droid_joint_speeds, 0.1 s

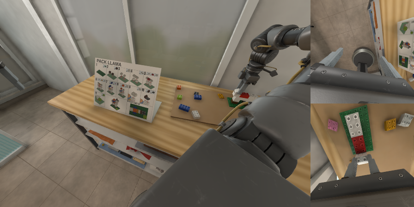R joints 18 121 -49 81 -66 34 37, 193 -783 114, 0 0 -100, -54 84 0, 31. L joints 135 -5 -147 51 -82 70 126, 609 169 302, 0 0 -100, 0 -100 0, 110. Torso joints 607. Base. Head -39 43. Camera 115 -53 488, 57 -46 -68, -63 -78 0

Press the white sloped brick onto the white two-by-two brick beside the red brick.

[0.01, -0.04, -0.01, 0.02, 0.02, -0.04, 0.03, 1.00, -0.01, -0.03, -0.04, -0.02, 0.02, 0.04, 0.00, 0.00, 0.000, 0.000, 0.000, 0.00, 0.00, 0.00]
